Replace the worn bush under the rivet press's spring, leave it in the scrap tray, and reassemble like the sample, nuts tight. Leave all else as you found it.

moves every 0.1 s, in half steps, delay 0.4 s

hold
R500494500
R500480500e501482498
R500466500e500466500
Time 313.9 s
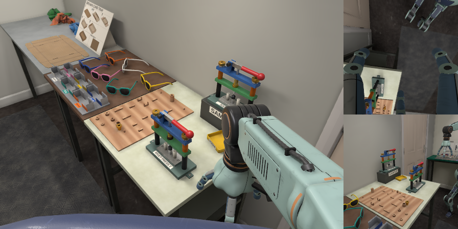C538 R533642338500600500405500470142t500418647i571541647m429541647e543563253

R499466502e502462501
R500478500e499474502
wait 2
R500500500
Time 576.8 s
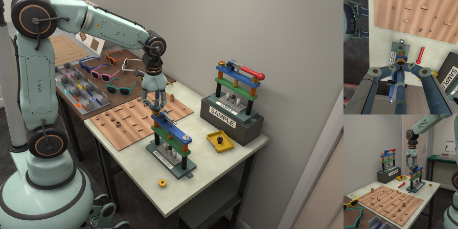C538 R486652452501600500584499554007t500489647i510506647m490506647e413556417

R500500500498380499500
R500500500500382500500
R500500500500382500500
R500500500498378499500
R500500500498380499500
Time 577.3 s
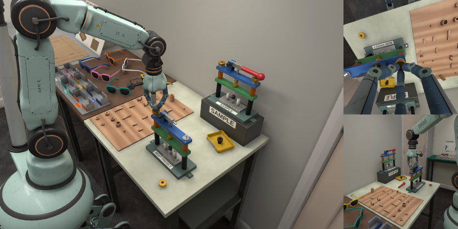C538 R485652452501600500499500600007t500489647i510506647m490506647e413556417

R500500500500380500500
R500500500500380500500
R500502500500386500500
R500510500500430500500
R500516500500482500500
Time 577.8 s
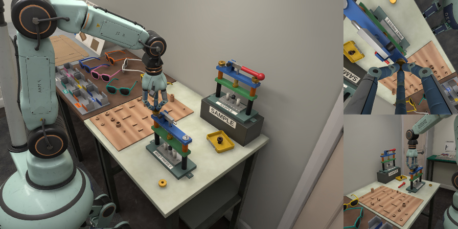C538 R485652452501600500410501544007t500489647i510506647m490506647e413556417

R500512500500544500500
R500512500500594500500
R500512500499616502500m500499500
R500512500499624502500
R500512500500626500500
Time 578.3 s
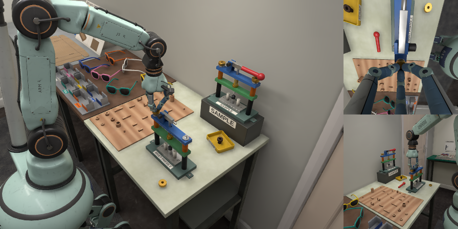C538 R486653452501600501400501495007t500489647i510506647m490506647e413556417

R500512500500622500500i500499500
R500512500502622501500
R501512498501624503500
R500512500501622503500
R500512500500624500500i499499500
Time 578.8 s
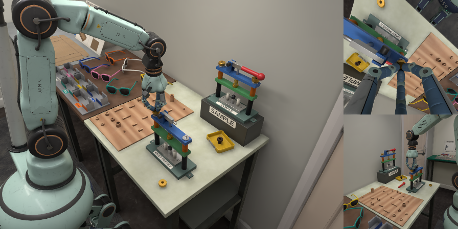C538 R486653452501600500449500586007t500489647i510506646m490506646e413556417

R498512499500624500500
R498512499502622501500
R500512500502620501500
R500512500500620500500
R500512500499622502500
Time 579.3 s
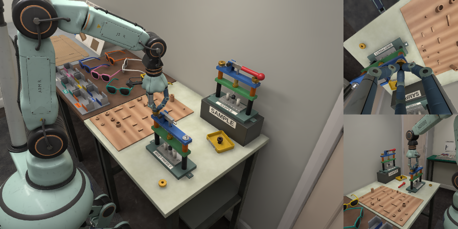C538 R486653452501600500556499583006t500489646i510506646m490505646e413556417

R500512500502622501500
R500512500500624500500i499499501
R500512500500624500500m500500501
R500512500500622500500
R500512500500620500500
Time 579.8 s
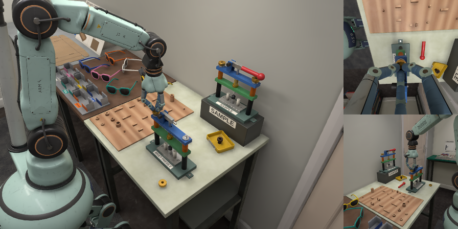C538 R486653452501600500600499499006t500489646i510506646m490505646e413556417

R499512502500622500500
R499512502502622501500
R499512502502624501500i500501500
R499512502499624502500m500501500
R499512502499622502500
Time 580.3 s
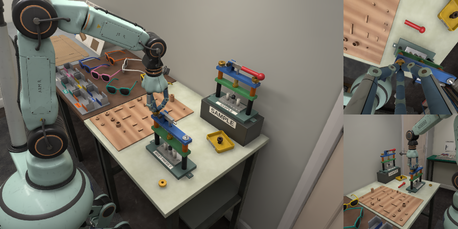C538 R486653452501600500542500409005t500489647i509504647m490505647e413556417

R500510500502614501500i500501500
R500502500500572500500i500501500
R500494500500528500500
R500492500
hold
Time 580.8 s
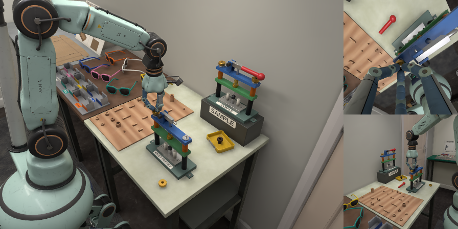C538 R486653452501600501430501429006t500489646i510505646m490506646e413556417

R500498500
hold
R500500500500492500500
R500500500500450500500
R500500500500406500500
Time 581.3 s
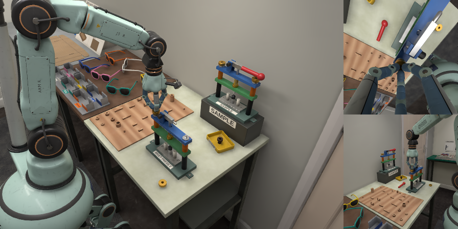C538 R485652452501600501422501438006t500489647i509506647m490506647e413556417

R500500500498386499500
R500500500498380499500
R500500500500382500500
R500500500500380500500
R500500500500380500500
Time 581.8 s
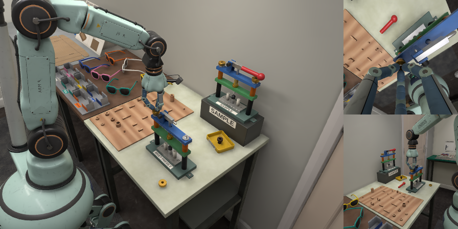C538 R486652452501600500459501409006t500489647i509506647m490506647e413556417

R500500500500380500500
R500500500500380500500
R500500500500380500500
R500500500498380499500
R500500500498380499500
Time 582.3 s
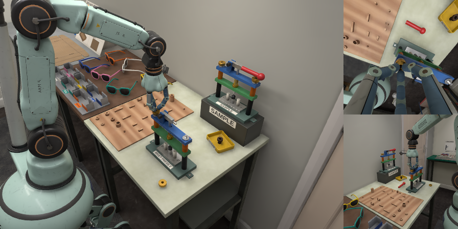C538 R486652452501600500563500422006t500489647i509506647m490506647e413556417

R500500500500380500500
R500500500499380502500
R500500500498380499500
R502500501500380500500
R500500500500378500500
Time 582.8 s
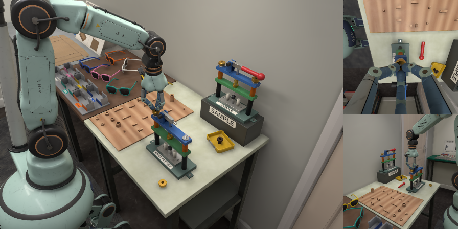C538 R486652452501600501597499523006t500489647i509506647m490506647e412556417

R500500500500378500500
R500500500498382499500
R500500500498382499500
R500500500500378500500
R500500500500380500500
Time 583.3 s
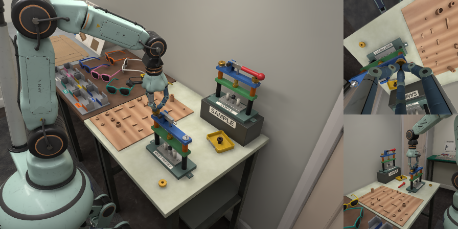C538 R486652452501600501521499598006t500489647i509506647m490506647e413556417

R500500500500382500500
R500500500500378500500
R500500500500382500500
R500502500500388500500
R500510500500430500500
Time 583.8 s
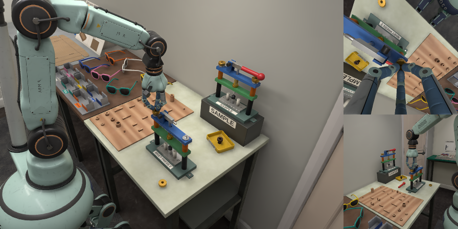C538 R486652452500600501422500562006t500489647i509506647m490506647e413556417

R500518500501482498500
R499514502501546498500
R499512502500594500500m500499500
R500512500499616502500
R500512500499622502500
